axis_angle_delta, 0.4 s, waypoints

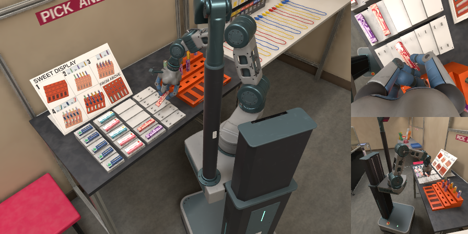R 424 197 963, 6 32 -95, 73 -66 -18, 0, tips 0 23 127, 15 0 159, 0 -18 94, -20 0 162. Base. Camera -615 425 1875, 68 -18 -71, -31 -95 -6

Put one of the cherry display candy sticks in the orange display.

position: 3.8 -7.4 1.2; rotation: -0.24 -0.73 0.64 18.0; gripper: 0.0; thumb: 0.0 0.5 -0.6; index: -1.5 0.0 -0.8; middle: 0.0 -0.5 0.0; ring: 1.2 0.0 -0.5
base: 0.0 0.0 0.0
